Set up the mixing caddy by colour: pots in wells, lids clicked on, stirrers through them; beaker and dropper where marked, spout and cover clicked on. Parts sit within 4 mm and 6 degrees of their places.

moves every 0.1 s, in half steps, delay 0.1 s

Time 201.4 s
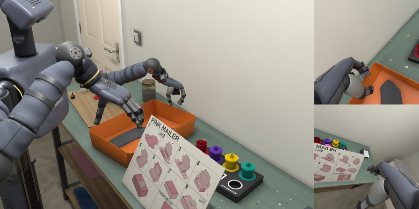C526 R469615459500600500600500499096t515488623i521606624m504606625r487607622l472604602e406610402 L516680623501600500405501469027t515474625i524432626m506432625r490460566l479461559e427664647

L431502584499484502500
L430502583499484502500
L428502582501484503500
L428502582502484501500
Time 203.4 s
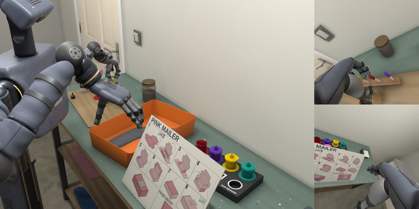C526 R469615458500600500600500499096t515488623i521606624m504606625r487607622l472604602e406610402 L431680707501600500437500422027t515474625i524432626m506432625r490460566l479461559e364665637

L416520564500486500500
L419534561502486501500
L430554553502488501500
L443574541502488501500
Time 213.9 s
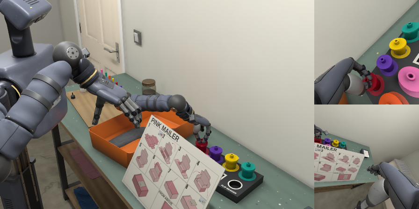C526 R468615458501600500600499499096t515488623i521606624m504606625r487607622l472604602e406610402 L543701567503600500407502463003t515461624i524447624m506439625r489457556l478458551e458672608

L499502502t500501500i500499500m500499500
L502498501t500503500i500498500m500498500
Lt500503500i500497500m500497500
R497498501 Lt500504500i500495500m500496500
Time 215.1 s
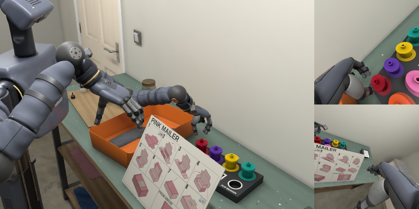C526 R469615458500600500600500499096t515488623i521606624m504606625r487607622l472604602e406610402 L543690572501600500408501460027t515475624i524432625m506432625r490459563l478460558e460669610

L482460599500488500500t500498500i500501500m500501500r500501502l501501502
L477474605499486502500t501496499i500502499m500503499l501500501
L474482606499486502500t500498500i500501500m500501500l501500501e466484570
L470488605502486501500t501495499i499502500m500503499
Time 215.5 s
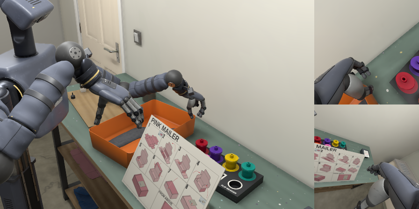C526 R469615459500600500600500499096t515488623i521606624m504606625r487607622l472604602e406610402 L538682594501600500413501451023t515472624i524434625m506434625r490460566l479461559e456666622

L469492604502486501500t501490498i499505499m500505498r500500497l500500497
L465496602500486500500t500501500i500500501m500499500r500500501l500501500
L462500603500484500500t499504501i501499500m500498501r500500501l500500501
L457500601500484500500
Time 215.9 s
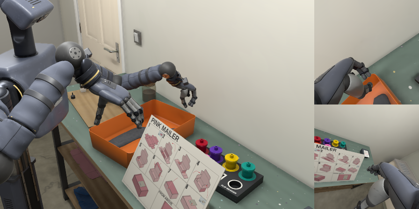C526 R469615458500600500600500499096t515488623i521606624m504606625r487607622l472604602e406610402 L531680616501600500418501443017t516468623i523436625m506436624r490460565l478461558e446663637

L453500600500484500500t500503501i500499500
R500500500 L449500598501484503500
L448500595501484503500
L445500594500484500500
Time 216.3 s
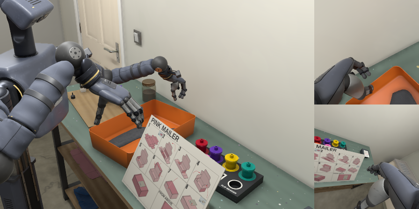C526 R469615459500600500600500499096t515488623i521606624m504606625r487607622l472604602e406610402 L520680638500600500426501433023t515473624i524434625m506434625r490460566l478461560e432659648

L439500591500484500500
L435500590502484501500
L433500586502484501500
L429500585500484500500
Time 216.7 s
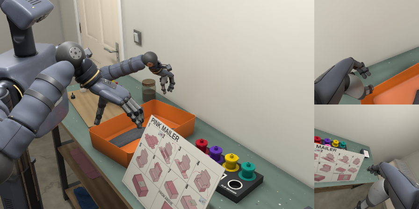C526 R469615459500600500600500499096t515488623i521606624m504606625r487607622l472604602e406610402 L507680658501600500434501425023t515473624i524434625m506434625r490460566l478461560e417659653

L428502582499484502500
L425502579501484503500e438508497
L422500575502484501500
L417500573502484501500
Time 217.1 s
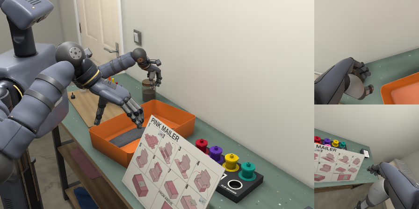C526 R469615459500600500600500499096t515488623i521606624m504606625r487607622l472604602e406610402 L491680676500600500444500417023t515473624i524434625m506434625r490460566l478461560e403662652

L415500570500484500500
L414500568500486500500
L412500564501486503500e445502485
L409500561501486503500e445500485
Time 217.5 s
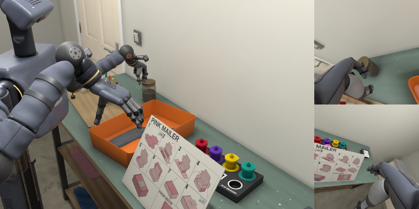C526 R469615459500600500600500499096t515488623i521606624m504606625r487607622l472604602e406610402 L472680691501600500453500412023t515473624i524434625m506434625r490460566l478461560e391665649

L408500558500486500500e449502482
L407502554500486500500e450502481
L406502551502488501500
L416502544502490501500
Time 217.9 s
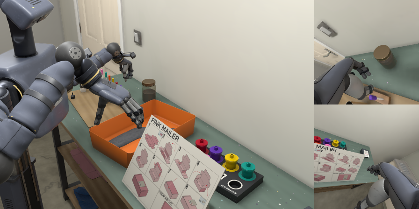C526 R469615459500600500600500499096t515488623i521606624m504606625r487607622l472604602e406610402 L451680703500600500463500407023t515473624i524434625m506434625r490460566l478461560e379665645

L430504535500492500500
L451510523499494502500
L470514513
L486510507500498500500
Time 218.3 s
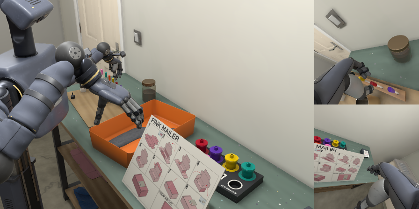C526 R469615459500600500600500499096t515488623i521606624m504606625r487607622l472604602e406610402 L438682710500600500467500405023t515473624i524434625m506434625r490460566l478461560e372666641

hold
hold
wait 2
Le508508497
Le527526488
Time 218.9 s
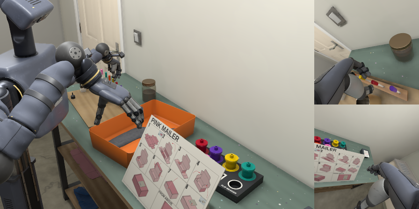C526 R469615459500600500600500499096t515488623i521606624m504606625r487607622l472604602e406610402 L437683711500600500468500405023t515473624i524434625m506434625r490460566l478461560e371666641

Le545540482
Le554542480
Le557540479
Le559534479
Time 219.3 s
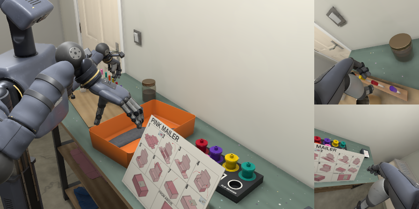C526 R469615459500600500600500499096t515488623i521606624m504606625r487607622l472604602e406610402 L437683711501600500468500405023t515473624i524434625m506434625r490460566l478461560e380673637

Le561530480
Le555524482
L500502500
hold
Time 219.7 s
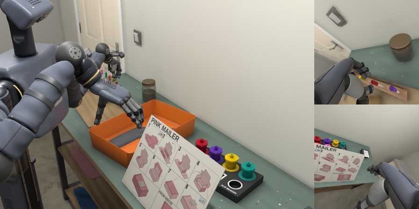C526 R469615459500600500600500499096t515488623i521606624m504606625r487607622l472604602e406610402 L437683711501600500468500405023t515473624i524434625m506434625r490460566l478461560e393680633

hold
L500500500
L500512500
L500524500
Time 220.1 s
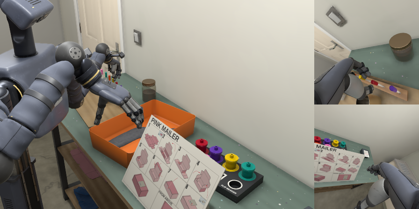C526 R469615459500600500600500499096t515488623i521606624m504606625r487607622l472604602e406610402 L437683711500600500468500405023t515473624i524434625m506434625r490460566l478461560e393680633

L500530500
L500530500t500496500i500504500m500504500
L500526500t500495500i500505500m500505500
L500518500t500495500i500505500m500505500
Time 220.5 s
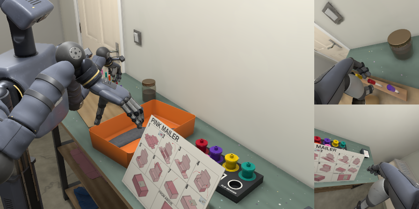C526 R469615459500600500600500499096t515488623i521606624m504606625r487607622l472604602e406610402 L437689711500600500468500405022t515472624i524435625m506435625r490460566l478461560e393682630

L500510500t500496500i500505500m500505500
Lt500496500i500505500m500505500
Lt500496500i500505500m500505500
Lt500496500i500506500m500505500
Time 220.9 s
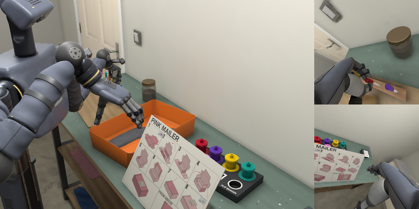C526 R469615459500600500600500499096t515488623i521606624m504606625r487607622l472604602e406610402 L437691711500600500468500405010t515466624i524441626m506441625r490460566l478461560e393682629

Lt500501500i500506500m500501500
Lt500498499i500502499m500501499
Lt500493498i499502499m500503498r500500499l501500499
Lt501487496i499502498m500505497r500500497l501500497
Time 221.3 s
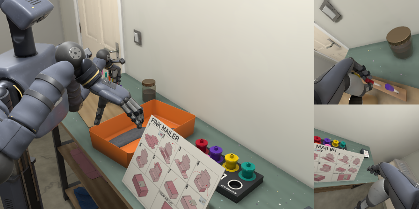C526 R469615458500600500600500499096t515488623i521606624m504606625r487607622l472604602e406610402 L437691711500600500468500405007t515467625i524446626m506444626r490460566l478461560e393682629

Lt501490497m500504498
Lr500500497
Li499504499r500500497l501500497
Lm499505498
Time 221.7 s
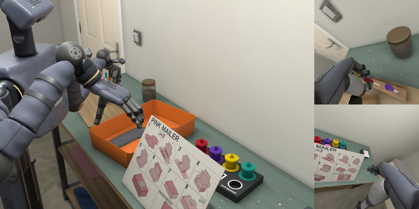C526 R469615459500600500600500499096t515488623i521606624m504606625r487607622l472604602e406610402 L437691711500600500468500405005t515464624i524445625m507444625r490460563l479461557e393682629

L500486500i499505498r500500497
L500462500r500499497l500500498
L503436499502502501500t501491497l500500498
L509414495502506501500t501490497r500499497l500500498
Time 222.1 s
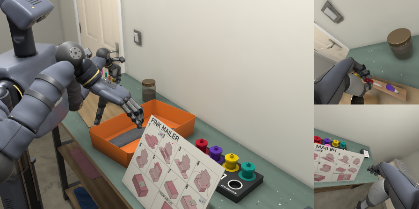C526 R469615459500600500600500499096t515488623i521606624m504606625r487607622l472604602e406610402 L437688711500600500468500405004t515464624i524445625m506444625r490460560l479461554e393681630

L528410486500512500500m500505498l500499498
L557424472497518501500r500499498
L579444462500520500500
L589460455500522500500t501490497r500499499l500499499
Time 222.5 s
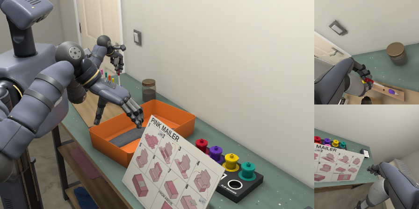C526 R469615459500600500600500499096t515488623i521606624m504606625r487607622l472604602e406610402 L443670708500600500460500408004t515464624i524445625m506444625r490459557l479460552e397675640

L591474450500524500500r500499499
L591482445500524500500t501489497i498506499m500506498l500499499
L588488442501524498500r499499499
L589492440499524497500i498506498
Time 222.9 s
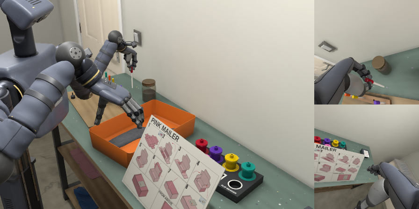C526 R469615459500600500600500499096t515488623i521606624m504606625r487607622l472604602e406610402 L463664697499600501445500417004t515464624i524445625m506444625r490458556l478459551e405672643

L588496437498526499500
L585498434500526500500
L582500431501528498500
L580498430499528497500
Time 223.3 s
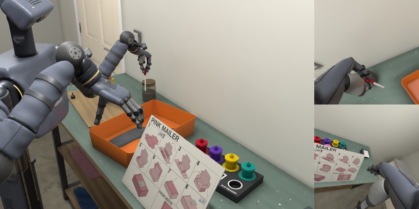C526 R469615459500600500600500499096t515488623i521606624m504606625r487607622l472604602e406610402 L482663683500600501430500429004t515464624i523445625m506444626r489457556l478458551e413671644

L577498426499528497500e533490503
L574500423499528497500e533488503
L571500420499528497500
L570500419499528497500
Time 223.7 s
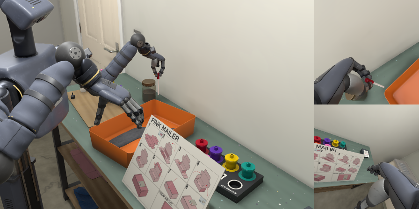C526 R469615459500600500600500499096t515488623i521606624m504606625r487607622l472604602e406610402 L499663667501600501416501445004t515464624i523445625m506444626r489457556l478458551e421669645

L567500415498528499500
L564500412500528500500
L558498410501528498500
L555500408499528497500
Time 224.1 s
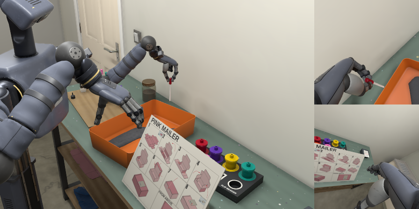C526 R469615459500600500600500499096t515488623i521606624m504606625r487607622l472604602e406610402 L514663649501600501407501464004t515464624i523445625m506444626r489457556l478458551e430666644

L554500405499528497500
L550500404498528499500
L546500402498526499500
L542500401499526497500
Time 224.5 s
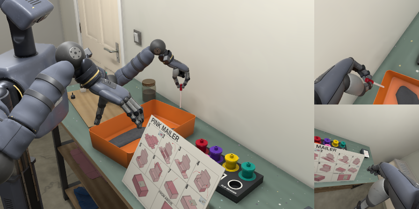C526 R469615459500600500600500499096t515488623i521606624m504606625r487607622l472604602e406610402 L526662628501600501401502484004t515464624i523445625m506444626r489457556l478458551e440664640

L539498399499526497500
L535500398498526499500
L533500399498526499500
L529502397498524499500
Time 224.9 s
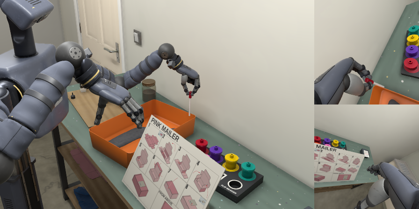C526 R469615459500600500600500499096t515488623i521606624m504606625r487607622l472604602e406610402 L535663606502600500400502504004t515464624i523445625m506444626r489457556l478458551e451663632

L525504395499522497500
L522508398499522497500
L519508406498520499500
L515510419500516500500
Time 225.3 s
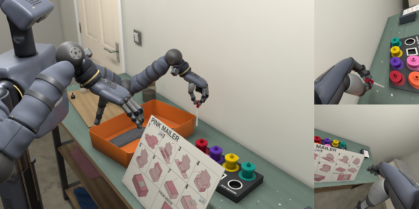C526 R469615458500600500600500499096t515488623i521606624m504606625r487607622l472604602e406610402 L541664584503600500402503521004t515464624i523445625m506444626r489457556l478458551e460663621

L509514439500512500500
L505516459498508499500
L502514479498504499500
L501508492
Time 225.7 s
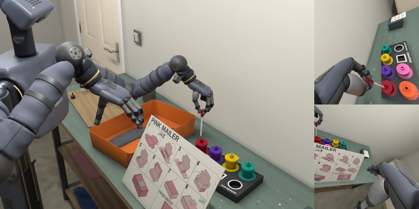C526 R469615458500600500600500499096t515488623i521606624m504606625r487607622l472604602e406610402 L543667569502600499405503531004t515464624i523445625m506444626r489457556l478458551e463663613

hold
hold
hold
L499502502503500497500
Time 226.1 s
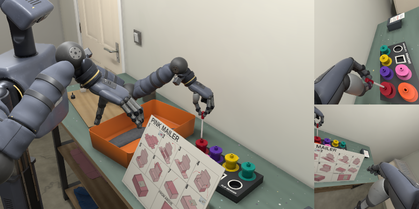C526 R469615459500600500600500499096t515488623i521606624m504606625r487607622l472604602e406610402 L544668568503600499405503531004t515464624i523445625m506444626r489457556l478458551e463664613

L499506502504502495500
L497508501
L497508501
L500510500
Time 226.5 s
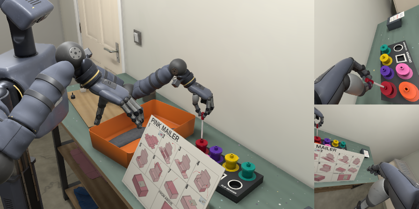C526 R469615458500600500600500499096t515488623i521606624m504606625r487607622l472604602e406610402 L543669569505600501405504532004t515464624i523445625m506444626r489457556l478458551e462664613

L502514501i500505498
L500522500
L500528500
L500538500
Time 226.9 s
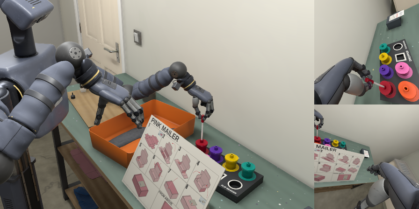C526 R469615458500600500600500499096t515488623i521606624m504606625r487607622l472604602e406610402 L543673569505600501405504532004t515464624i524445625m506444626r489457556l478458551e461666614

L500546500
L498552499
L500550500
L499542502
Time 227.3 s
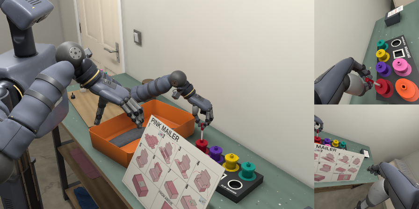C526 R469615458500600500600500499096t515488623i521606624m504606625r487607622l472604602e406610402 L543683569504600501405504532004t515464624i524445625m506444626r489457556l478458551e457669614

L499530502
L500520500
L500512500
L500506500
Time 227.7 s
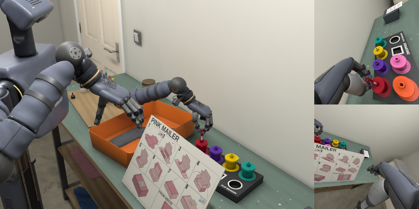C526 R469615459500600500600500499096t515488623i521606624m504606625r487607622l472604602e406610402 L544689569505600501405504532004t515464624i524445625m506444626r489457556l478458551e455672614

hold
hold
Lt501491498i499503499m500505498
L498498499t500497499i500501499m500502499
Lt500501500i500499500m500499500
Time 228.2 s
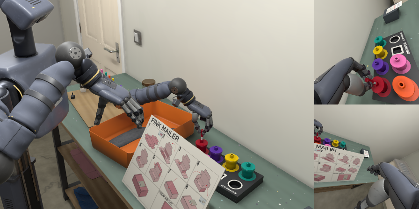C526 R469615458500600500600500499096t515488623i521606624m504606625r487607622l472604602e406610402 L544690569505600501405504532004t515464625i525445625m507444626r489457556l478458551e454672614

L500498500t500502500i500498500m500498500
Lt500503500i500497500m500497500
Lt500504500i500496500m500496500
Lt500508500i500491500m500491500r500502504l500501504
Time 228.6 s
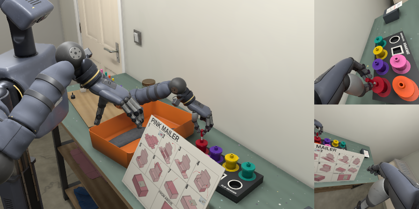C526 R469615458500600500600500499096t515488623i521606624m504606625r487607622l472604602e406610402 L543689569505600501405504532010t515467625i525443625m507441626r489457556l478458551e454672614

L500498500t500505499i499492500r500501504l500501503
L500478500r500502507l501502506
L498454504500498500500t500501500m500499499l501500503
L493446532502490501500r500500504l500500503
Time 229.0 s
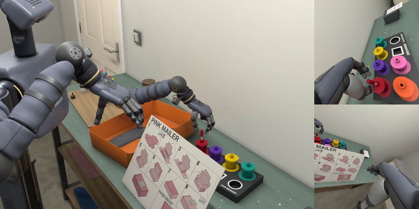C526 R469615459500600500600500499096t515488623i521606624m504606625r487607622l472604602e406610402 L543686569505600501405504532023t515472624i524434625m507433626r490459561l478460555e455671614

L486452564502480501500r500500502l500500502
L477470588500474500500r500500502
L474486602500472500500r500500502
L470496605499470502500l501500501
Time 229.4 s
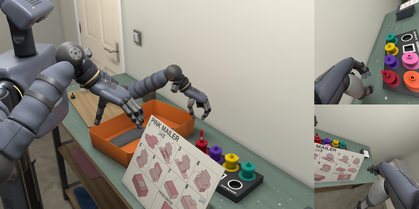C526 R469615458500600500600500499096t515488623i521606624m504606625r487607622l472604602e406610402 L540678583505600502402504517024t515473624i524434625m507434625r490460564l478460558e454669620

L469500602499468502500r500500501
L467500601500468500500l501500501
L466500601502466501500e455504535
L462500599501466503500l500501501
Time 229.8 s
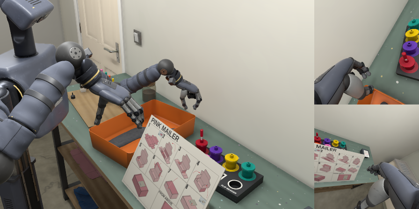C526 R469615458500600500600500499096t515488623i521606624m504606625r487607622l472604602e406610402 L533677606504600502400504493024t515473625i524434625m507434625r490459566l479460559e444669631

L462500599499464502500
L460500598499464502500
L456500597502464501500
L455500596502464501500
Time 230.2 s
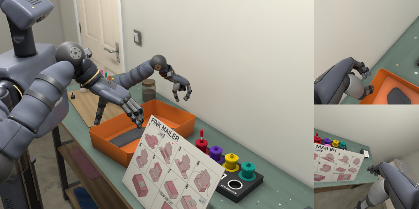C526 R469615459500600500600500499096t515488623i521606624m504606625r487607622l472604602e406610402 L524677628502600502406503466024t515473625i524434625m507434625r490460566l478461560e434670638

L454500593499464502500
L451500590499462502500
L450502587502464501500
L448502586502464501500
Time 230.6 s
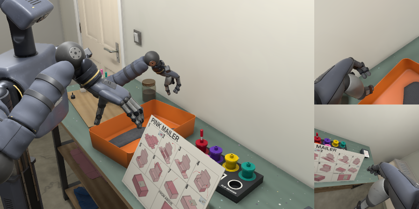C526 R469615459500600500600500499096t515488623i521606624m504606625r487607622l472604602e406610402 L513677648501600502419502442024t515473625i524434625m507434625r490460566l478461560e425671641

L447500584499462502500
L445500583499462502500
L443500582500464500500
L441500581500464500500
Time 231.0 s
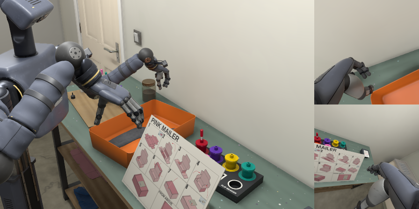C526 R469615458500600500600500499096t515488623i521606624m504606625r487607622l472604602e406610402 L501677666501600502438502421024t515473625i524434625m507434625r490460566l478461560e418672642

L440500579499464502500
L438500578501464503500
L436500577502464501500e476496509
L432500578500462500500
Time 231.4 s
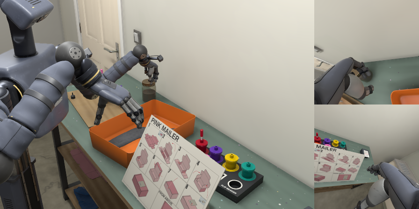C526 R469615459500600500600500499096t515488623i521606624m504606625r487607622l472604602e406610402 L488677684500600501462501408024t515473625i524434625m507434625r490460566l478461560e413672643

L430500577500462500500
L427500575500464500500
L425500574499464502500
L424500572499464502500
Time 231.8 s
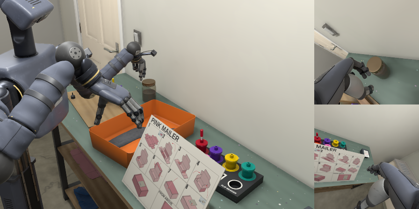C526 R469615459500600500600500499096t515488623i521606624m504606625r487607622l472604602e406610402 L472677701500600501489501401024t515473625i524434625m507434625r490460566l478461560e409672644

L422500571502464501500e482490512
L420500570502466501500e479488513
L416498569500466500500e484486513
L415500566500466500500
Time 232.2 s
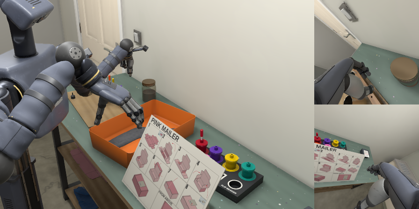C526 R469615459500600500600500499096t515488623i521606624m504606625r487607622l472604602e406610402 L455678716500600500515500401024t515473625i524434625m507434625r490460566l478461560e405670646

L416500564502468501500
L415502561502470501500
L417504558500470500500
L424510550500474500500
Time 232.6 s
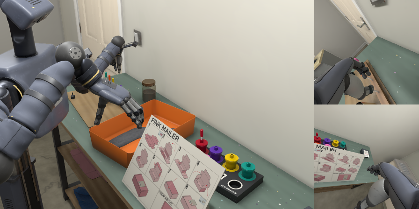C526 R469615459500600500600500499096t515488623i521606624m504606625r487607622l472604602e406610402 L436678730500600500539500408024t515473625i524434625m507434625r490460566l478461560e403667649

L437514540502480501500e485486511
L458518528501486503500
L476520516502490501500
L489514506
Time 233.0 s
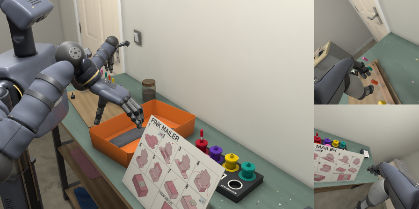C526 R469615459500600500600500499096t515488623i521606624m504606625r487607622l472604602e406610402 L424681738500600500551500414024t515473625i524434625m507434625r490460566l478461560e400664651

L497506501
hold
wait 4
L499500497
hold
